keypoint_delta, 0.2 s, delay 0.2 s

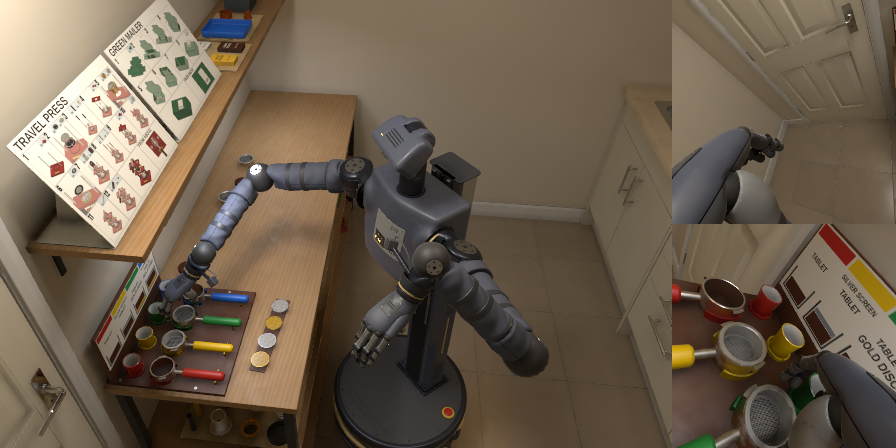R -508 1380 1146, -6 100 -1, -83 -6 -55, 79, tips 15 0 124, 24 93 125, 6 93 125, -9 39 64, -22 40 57. L 83 956 709, 0 100 0, 84 0 55, 96, tips 15 12 123, 21 -106 124, 4 -106 125, -13 -107 122, -28 -104 102. Base. Camera 1440, -1 66 75, 100 1 0

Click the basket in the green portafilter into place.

R495493499513495505505504500t500500500i500500500m500500500r499501502l500500502 L500500500 B500500500
